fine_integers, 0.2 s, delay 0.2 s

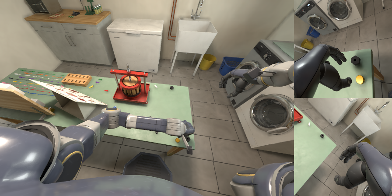R 443 -299 1132, 0 0 -100, 98 17 0, 42, tips 15 18 124, 24 75 125, 6 75 125, -10 40 66, -22 39 60. L 307 -186 848, -2 0 -100, -50 87 1, 44, tips 15 -18 124, 23 -76 126, 6 -76 126, -10 -40 66, -21 -39 59. Base. Camera 105 9 1470, 58 9 -81, 15 -99 0
44324,-29916,113159,-20201,-24059,62,4202,1467,1821,12434,2380,7521,12514,619,7525,12525,-1019,4005,6585,-2167,3867,5952,30705,-18571,84763,8036,-30209,-24,4363,1488,-1765,12423,2344,-7619,12551,641,-7637,12551,-985,-3997,6597,-2136,-3866,5939,0,0,0

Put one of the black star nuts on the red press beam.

44336,-29906,113196,-20201,-24054,43,4163,1453,1829,12435,2378,7525,12511,617,7512,12520,-1025,4040,6507,-2138,3859,5955,30587,-23389,80530,6851,-30692,-66,4356,1495,-1746,12424,2342,-7628,12550,638,-7641,12548,-991,-3998,6596,-2112,-3858,5935,4,-3,1
